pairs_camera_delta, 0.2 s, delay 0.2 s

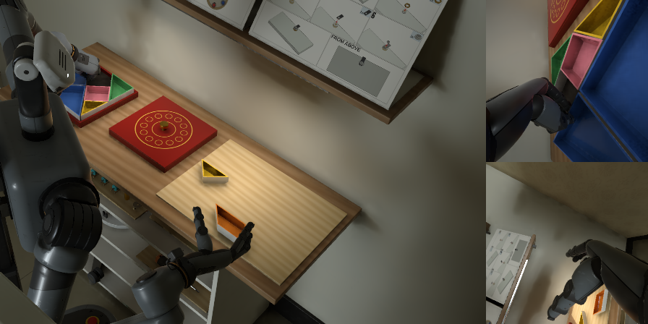R -43 127 1293, 13 -77 62, 91 35 24, 96, tips 17 -13 122, 29 106 123, 6 107 125, -18 107 121. L -558 -310 2181, -22 21 95, -97 -15 -19, 0, tips 17 -38 123, 24 -52 125, 6 -51 124, -14 -43 56. Base. Camera 1399, 12 -71 -69

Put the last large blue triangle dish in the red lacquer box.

R: position x=+0 y=+0 z=+0 | L: position x=+0 y=-1 z=-1 rotation rx=+0.0 ry=-0.1 rz=+0.1 grip=+3 thumb thumb_x=+0 thumb_y=+3 thumb_z=+0 index index_x=+0 index_y=-3 index_z=+0 middle middle_x=+0 middle_y=-3 middle_z=+0 ring ring_x=+0 ring_y=+0 ring_z=+0 | base forward=+0 left=+0 turn_left=+0.0
